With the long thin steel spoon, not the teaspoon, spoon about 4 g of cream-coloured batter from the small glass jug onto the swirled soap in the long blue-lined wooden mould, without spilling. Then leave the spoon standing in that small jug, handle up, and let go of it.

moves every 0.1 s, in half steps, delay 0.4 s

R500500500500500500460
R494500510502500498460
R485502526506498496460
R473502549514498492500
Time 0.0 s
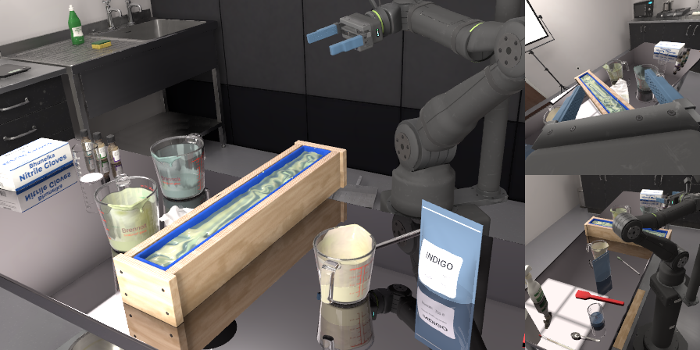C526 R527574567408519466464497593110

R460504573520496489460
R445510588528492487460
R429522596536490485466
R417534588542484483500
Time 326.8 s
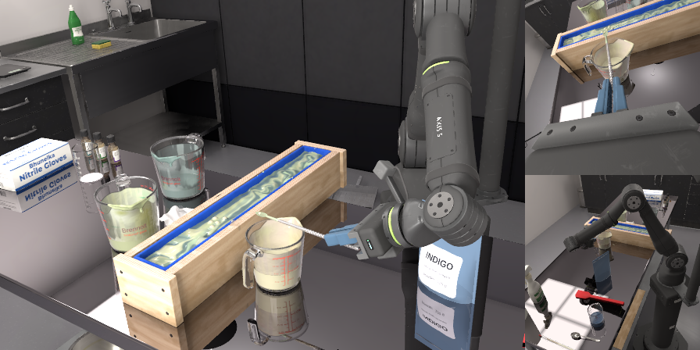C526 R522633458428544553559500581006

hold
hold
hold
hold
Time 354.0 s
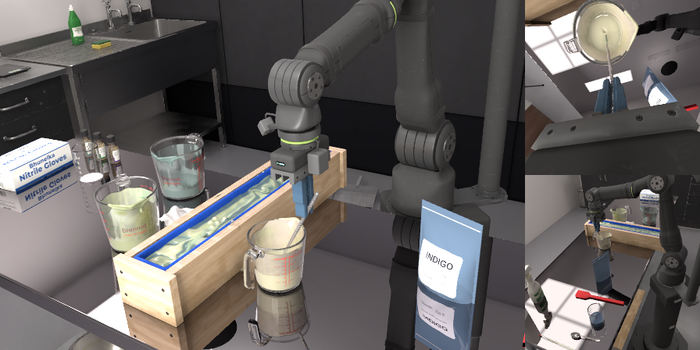C526 R512625466503600498560500580006

R541514463560500582500
R549500459565500590500
R537518473565500592500
R516536488562500586500
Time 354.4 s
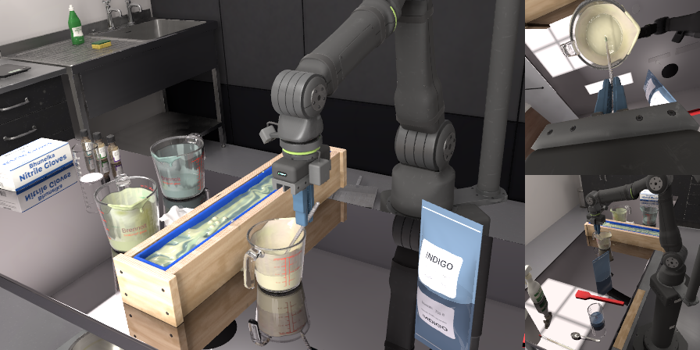C526 R512630465495600505560499580006

R508514496539498553500
R510484494
R506478500500500502500
hold
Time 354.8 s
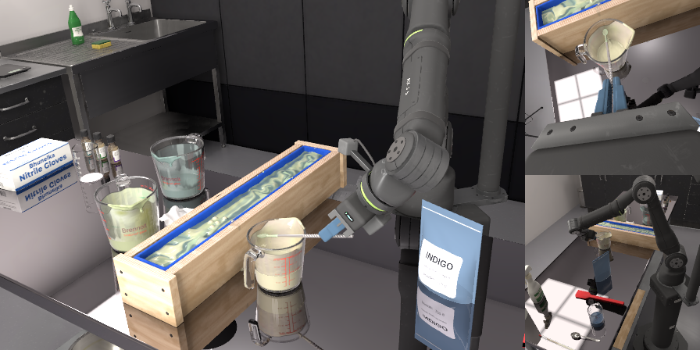C526 R521633459440566545560500580006

hold
hold
hold
hold
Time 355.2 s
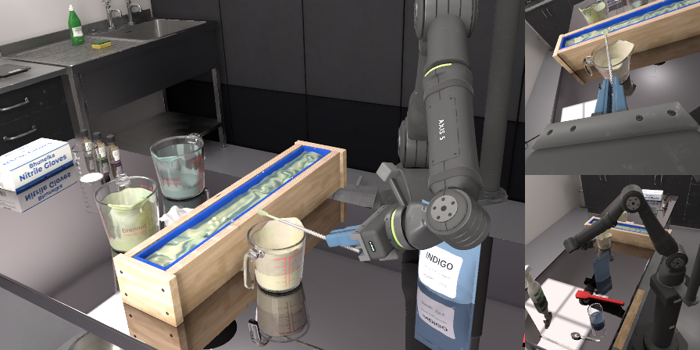C526 R522633458427543553559501581006

hold
hold
hold
hold
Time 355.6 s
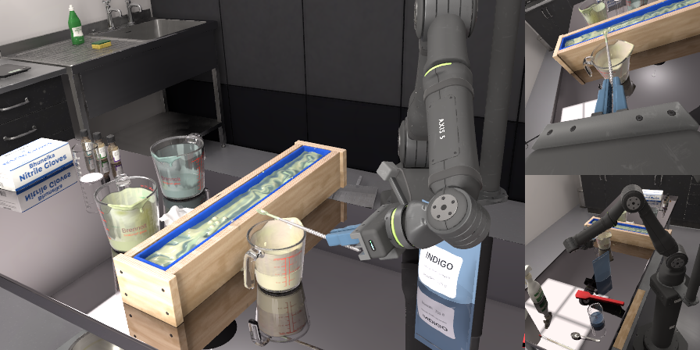C526 R522633458427543553559501580006

hold
hold
hold
hold
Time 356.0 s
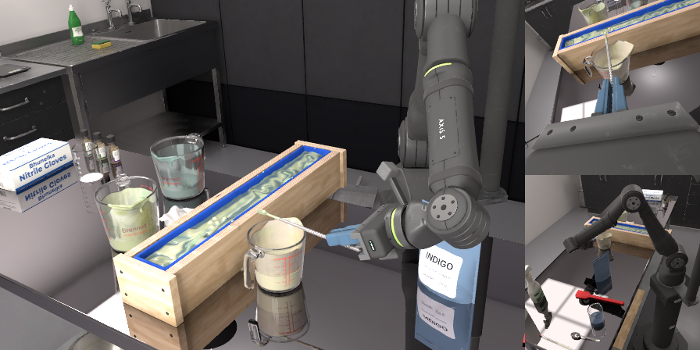C526 R522633458427543553559501580006

R494494504498500496500
R488490510496500494500
R479492519
R471498527
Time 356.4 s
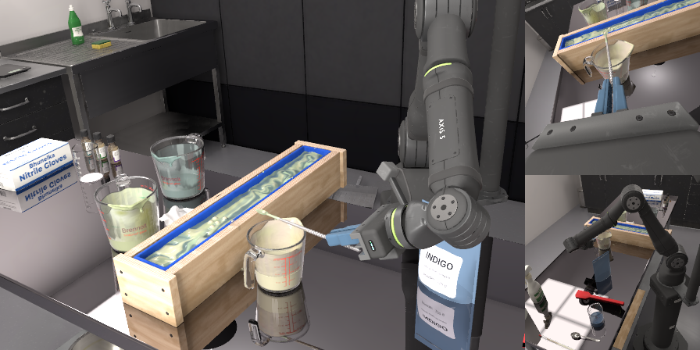C526 R522633458427543553559501580006

R459504539500500502500
R449504547502500504500
R445504550
R442506552502500502500
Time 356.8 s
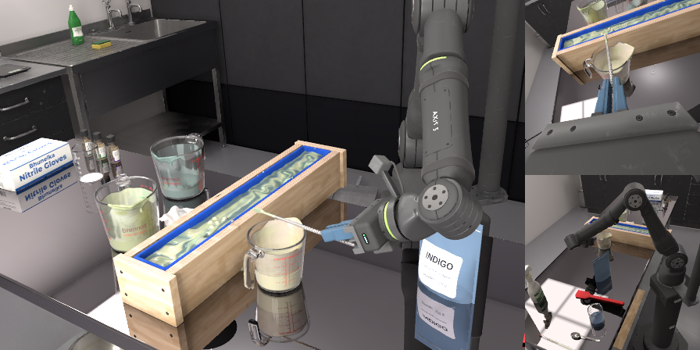C526 R520631460428545553559500580006

R449508549502500502500
R453508543500500500500
R465488531486500484500
R475464521473500463500
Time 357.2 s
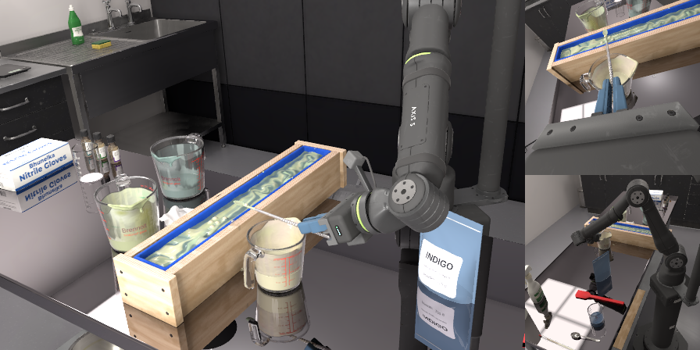C526 R509632470428544553559501580006

R479448517465500451500
R479444517461500447500
R475444519458500445500
R469450521458500445500
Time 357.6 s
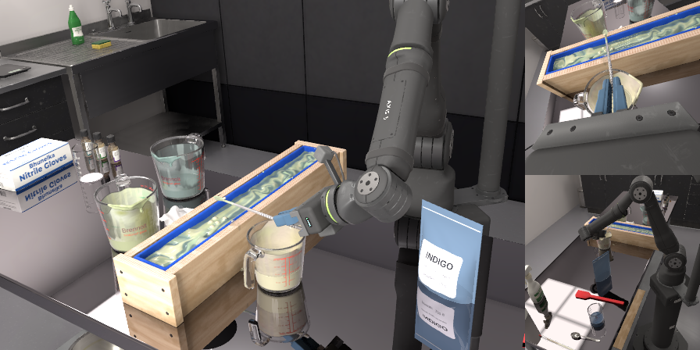C526 R499633479430549552560501580006

R461454527459500447500
R459458529463500451500
R471472519477500467500
R490490506490500488500
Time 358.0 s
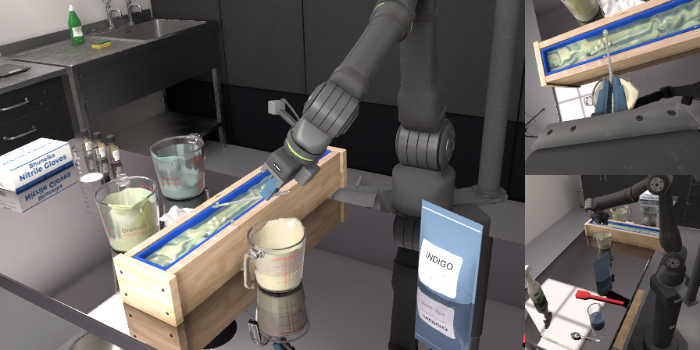C526 R495621483456584533560500580006

R500500502498500496500
R502498502
R506484494502500502500
R516470486504500506500
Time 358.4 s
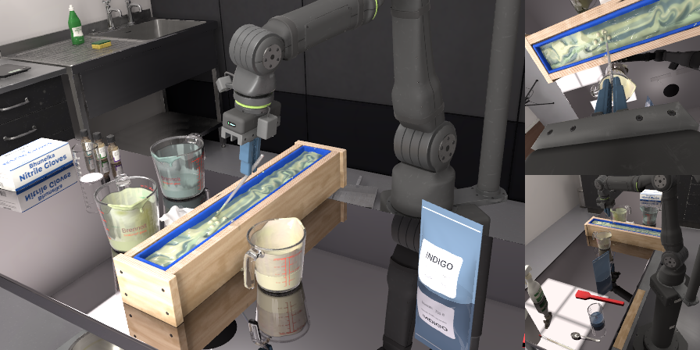C526 R487613488487599509560500580006

R541472465
R568480442502500502500
R584488426
R592496419
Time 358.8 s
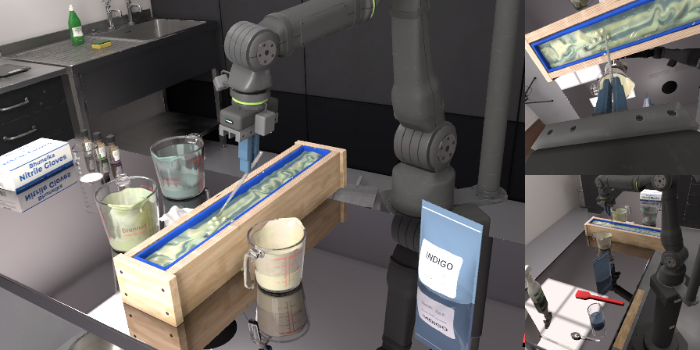C526 R487611488489599509560500580006

R584518422
R572542434498500496500
R537574467
R504600494496500496500
